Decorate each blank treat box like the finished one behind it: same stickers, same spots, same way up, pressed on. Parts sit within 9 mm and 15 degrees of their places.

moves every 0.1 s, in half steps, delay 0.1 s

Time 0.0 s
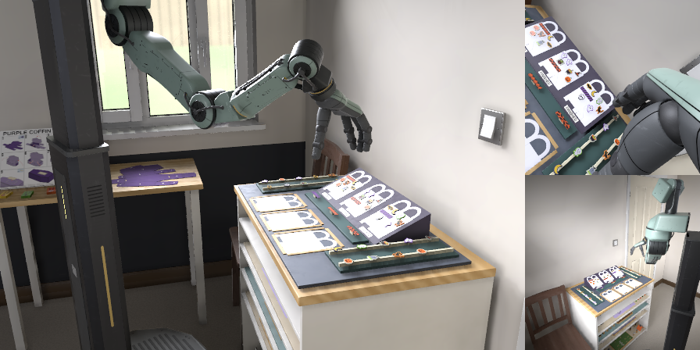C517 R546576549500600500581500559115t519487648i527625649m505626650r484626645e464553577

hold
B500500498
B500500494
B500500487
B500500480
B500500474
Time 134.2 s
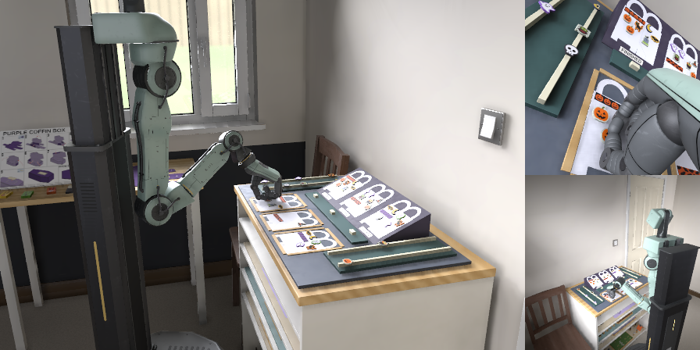C517 R501651656501600500600499504000t522547629i525562630m508552590r487549580e411636606

Rt500499500
R498508500t500501499i500498500m500500498r500500498
R498500500m500500496r500500496
R500488502m500500497
R510470518500502500500t501498500i500503500r500500499
R524460538500506500500t500492502i498511500m500500502r500500502
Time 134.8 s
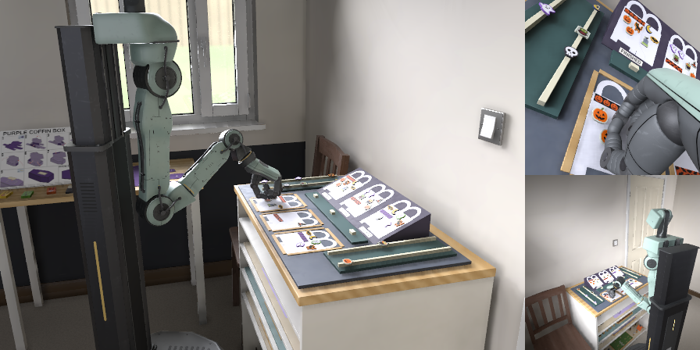C517 R502648658501600500600499503000t522546629i525562631m508552586r487549576e414637608

R541466564498514500500t500488502i498515500m500500503r500500503
R553476584498522500500t500490501i498513500r500500503
R557484594500526498500
R555490594500528498500t500498498
R555494592500528496500
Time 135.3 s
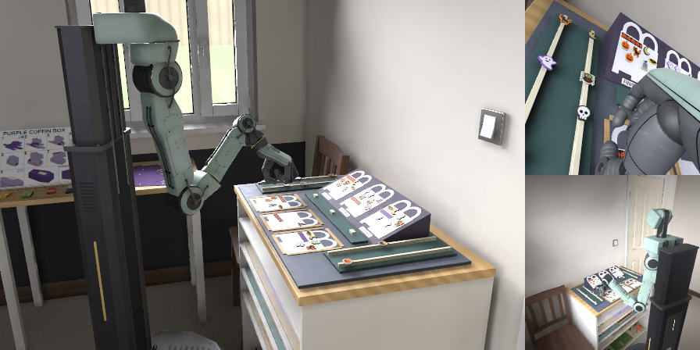C517 R514642678501600499599499485012t522534630i523578630m508552589r487549580e433636625

R557496592500526496500t500500499
R557500592500524498500
R553504588500522498500
R541510568502514498500
R526512542502506498500
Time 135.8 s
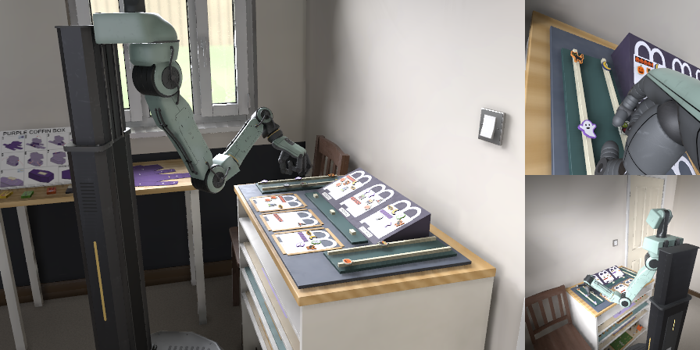C517 R530642704503600498592497461012t522534628i523579630m508552589r487549580e451624652

R512508518
R504502504
hold
hold
hold
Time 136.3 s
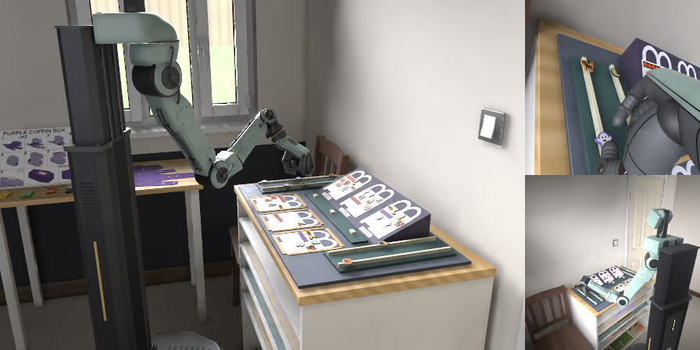C517 R532643707503600498592496461012t522534628i523579630m508552589r487549580e452623654

R498512500
R496522500
R498518500
R500510502t500501500i500498500
R500506500t500505500i501495500
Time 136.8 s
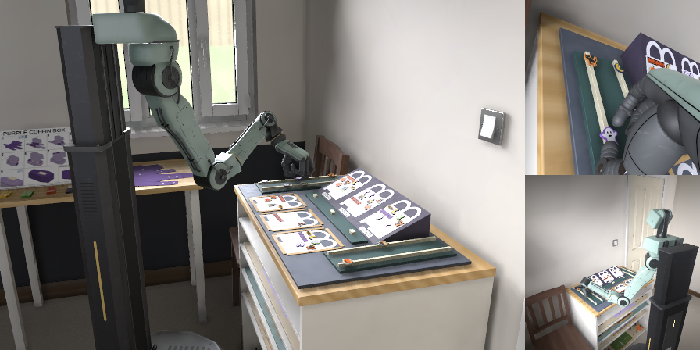C517 R532647707503600498592496461012t522534628i523578630m508552589r487549580e451624653

R500504500
R500502500i501495500
Ri499500500
Rt500497500i500499499
Rt500498499i500498498m500500498r500500497
Rt500499500i500497499m500500496r500500496
R500498500
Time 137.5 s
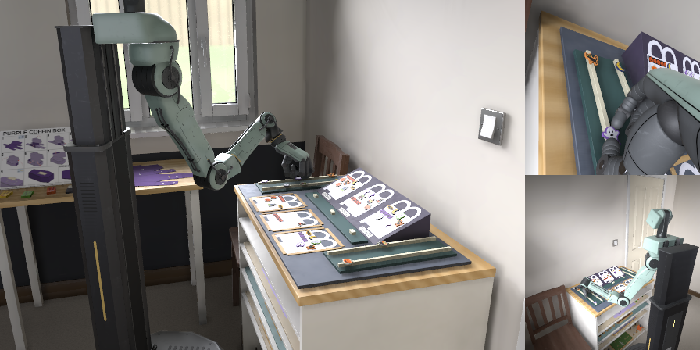C517 R532648707503600498592496461007t522537628i524574630m508552588r487549578e451624653

R500494500i500498500m500500496r500500497
R498492496t500501500i500498500r500501497
R498486474t500502499m500500498
R496482448i500498499
R493486422m500500499
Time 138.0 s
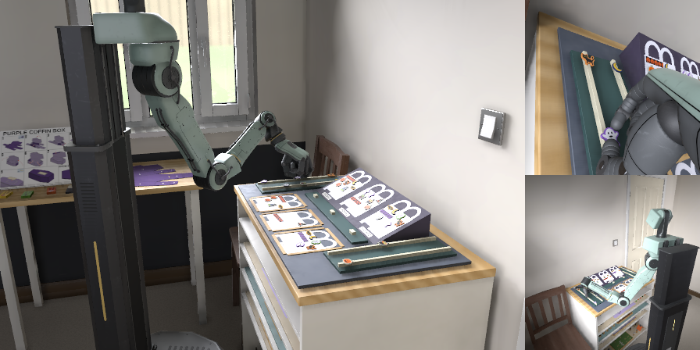C517 R531645703503600498592496461006t522537628i524573631m508552583r487550573e450626650

R493490404
R491496396500500502500
R491498396
R491500398
R491502398500500502500
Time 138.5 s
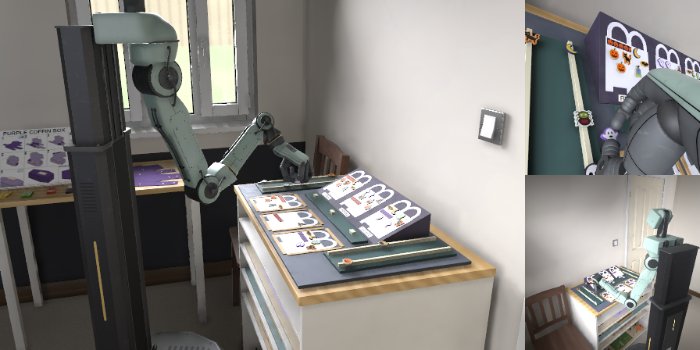C517 R529643679503600499592497461007t522537628i524573630m508552582r487550573e445631636

R491502398
R491502396
R491504396500502500500
R491504398500502502500
R491504400
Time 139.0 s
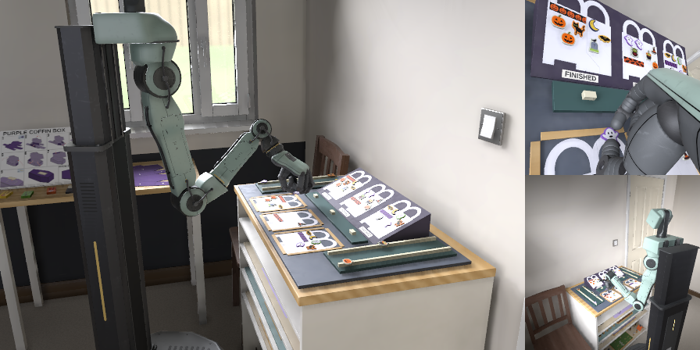C517 R526644647501600501592499461007t522537628i524573630m508552582r487550573e433636620

R493506400
R493508398
R491510404
R493512426498502500500
R496512452
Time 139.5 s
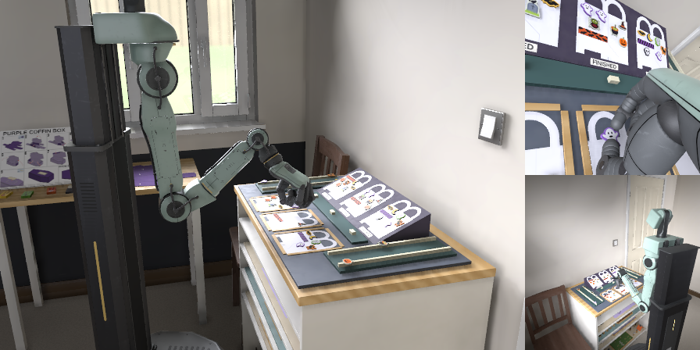C517 R524646619500600501592500460007t522537628i524573630m508552582r487550573e424637614

R498510478
hold
hold
R500498502500500500500
hold
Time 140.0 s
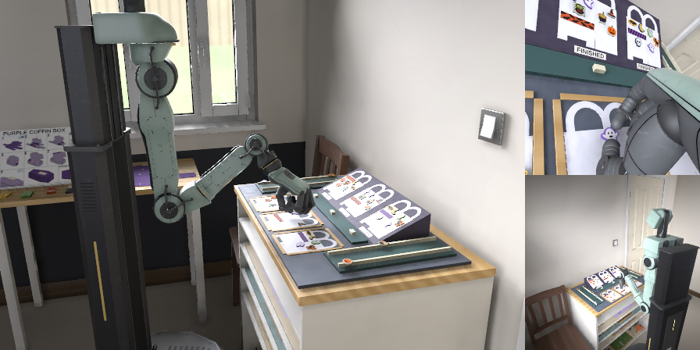C517 R524648615500600500592500460007t522537628i524573630m508552582r487550573e422637614

R502502500
R502510500
R502518498
R502516498
R500510500i500498500
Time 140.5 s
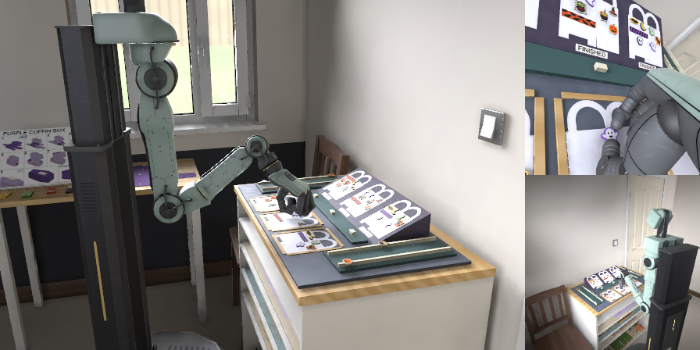C517 R524650615500600500592500460007t522537628i524573630m508552582r487550573e421637613

R500506502t500501500i500499500
Rt500499500i500501500
R500496500
R500490498t500498500i500502500
R500492500t500496500i499505500m500500503r500499503
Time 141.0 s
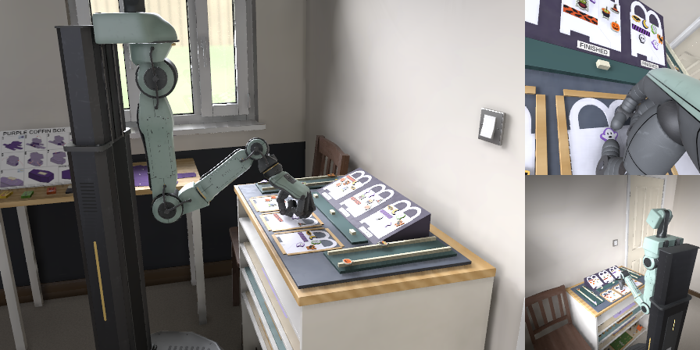C517 R524651615500600500592500460008t522536628i524573631m508552582r487550573e421637613

R500496500t500497500i499505500m500500505r500499504
Rt500499500m500500505r500499505
Rm499500504
Rt500501500i500498500r500500502
R498498500t500504500i501495500m500500502
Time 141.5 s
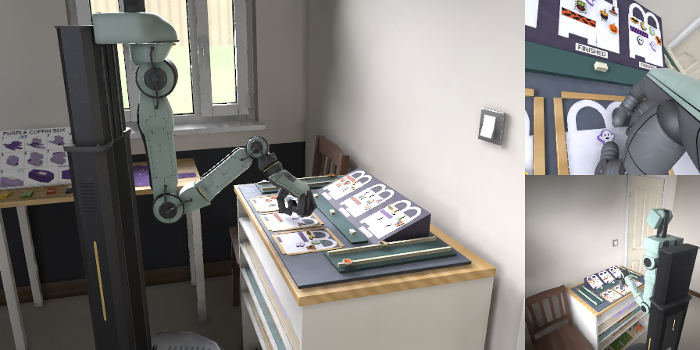C517 R524650615500600500592500460013t522534628i523579631m508552588r487548579e421637613

Rt500505500r500500501
R496500500i500495500
R496502500i500495500
Rt500501500i500495500
Rt500502500i501495500
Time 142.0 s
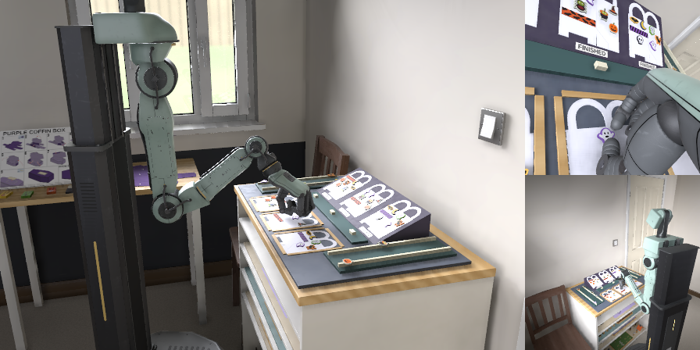C517 R524650615500600500592500460004t522539628i524571631m508552590r487548580e421637613

R500502500t500502500i501495500
R500504500t500504500i501495500
R500510500t500504500i500495500
R500514500t500504500
R500510500t500504500
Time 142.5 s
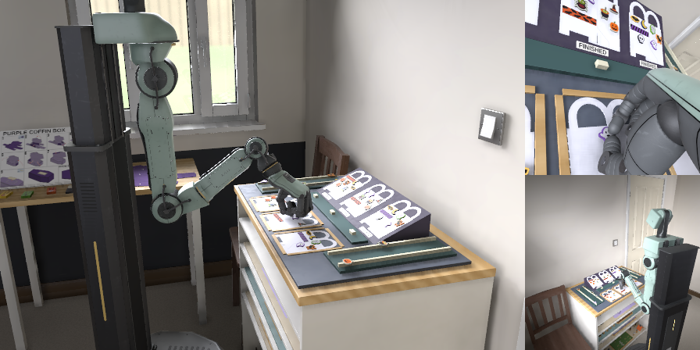C517 R524651615500600500592500460000t522542629i525564631m508552590r487548580e420637613

Rt500504500
Rt500504500
Rt500504500
Rt501500500
R498498500t500501499i500498500m500500498r500500498
R500488504m500500497r500500497
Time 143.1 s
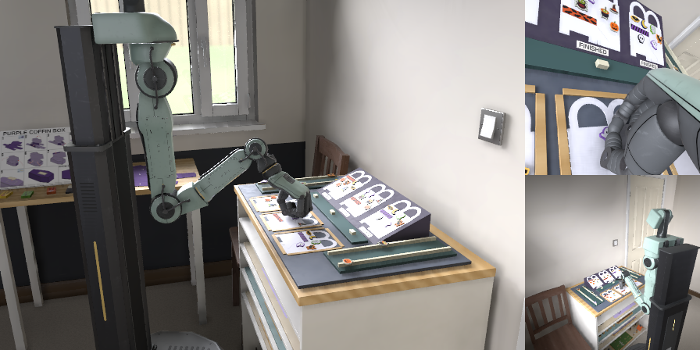C517 R523651615501600500592500460000t522546629i525563631m508552589r487548579e420637613

R510476526498498502500t500498500i500503500m500500498r500500498
R518470552498492500500t500492500i498512500m500500501r500500501
R529474578498484500500t501487502i498517500r500500502
R535482596498480502500t500489500m500500502r500500502
R537486602498476500500i499507500
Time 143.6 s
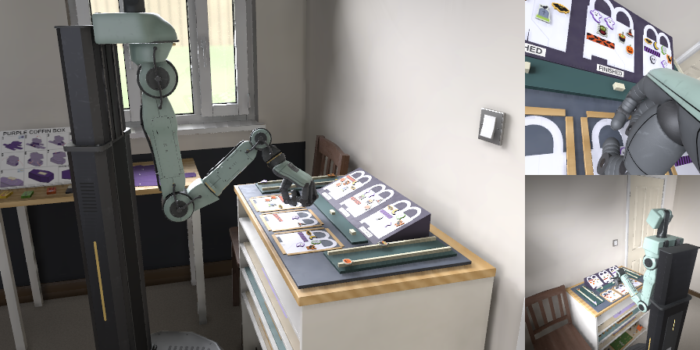C517 R529645631500600498595500470011t522535630i523578631m508552589r487548579e432636617

R541486604498474500500
R545486600496474500500
R549488598496472498500
R553488596498472498500
R557488594498472498500
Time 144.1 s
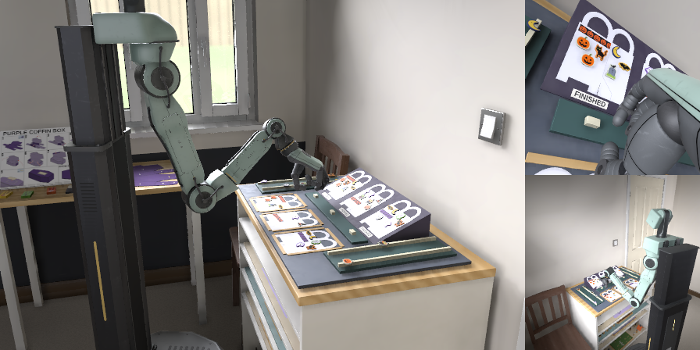C517 R542641659501600494600499495014t522533629i523580631m508552590r487548580e448632627

R561490592498472498500
R563490589498472498500
R565490587500474498500
R567494587500478498500
R567500585500482496500
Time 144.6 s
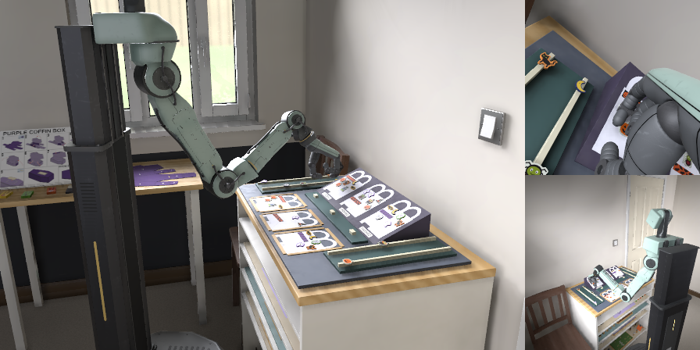C517 R560639685503600491598499520014t522533629i523580631m508552590r487548580e465623640

R563508579500486496500
R546520558
R526528534502498498500
R512520514
hold
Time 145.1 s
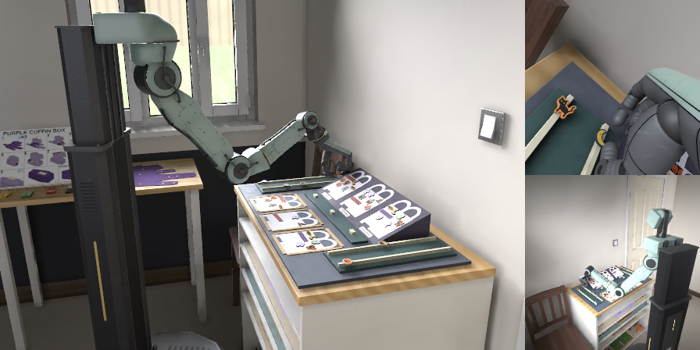C517 R570643699505599490596498526014t522533629i523580631m508552590r487548580e472616647

hold
hold
hold
hold
R498512500500506500500
R496520502500512498500
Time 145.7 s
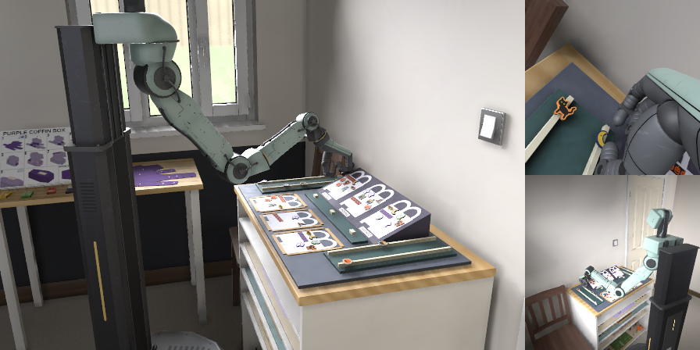C517 R570643699505599491596497526014t522533629i523580631m508552590r487548580e472617647

R498518502500510498500
R498516500t500502500i500498500
R500512498t500505500i500495500
hold
R500502498i500495500
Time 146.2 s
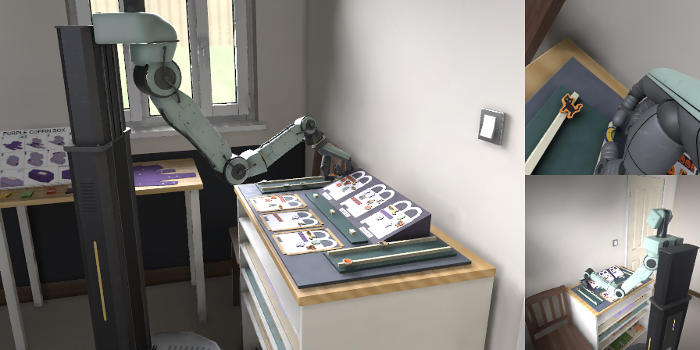C517 R570647699506599491598496520011t522535629i523578631m508552590r487548579e470617647

Rt500499500i500495500
Rt500497500i500499500
Rt500499499i500498499m500500498r500500499
Rm500500496r500500497
R498500500t500502499i500497499r500500496
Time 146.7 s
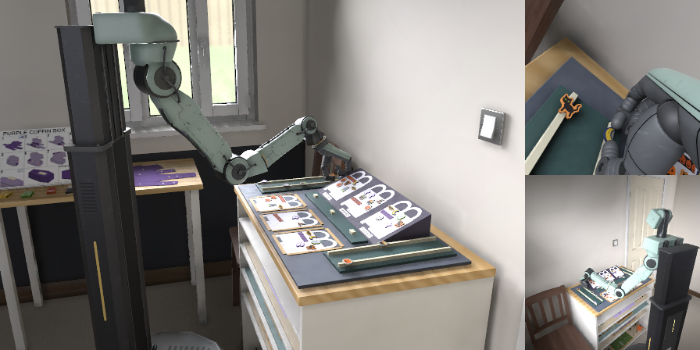C517 R570647699506599491598496520009t522535628i524574631m508552588r487548579e471617647

R498496500m500500496r500500496
R496492498m500500497r500501497
R486480486
R470472470m500500498
R452476450502498502500r500500499
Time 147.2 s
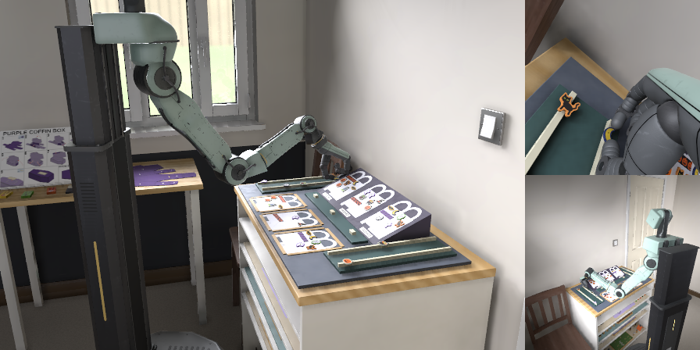C517 R569645698506599491598496520008t522536628i524574631m508552583r487549574e470618647

R437484437
R429492431504498502500
R429496431504498504500
R429500431502498504500
R429502429502496504500
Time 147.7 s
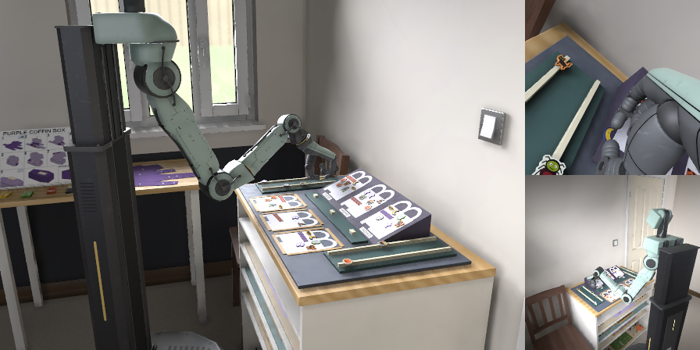C517 R550641679505600494598496522008t522536628i524574631m508552582r487549573e453630632

R427504429504496506500
R429506429504498506500
R429508431502496504500
R429510431502496504500
R431514433504498504500
